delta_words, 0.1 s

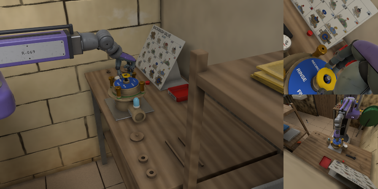R -97 517 1129, 0 100 -1, 73 0 69, 37, tips 15 19 122, 24 71 123, 6 70 123, -8 28 65, -17 30 57. Base. Camera 694, -2 49 87, 100 4 0

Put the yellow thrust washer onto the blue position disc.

R down 17 close 15t501515497i499492499m500492498r500500499l500500501 B500500500
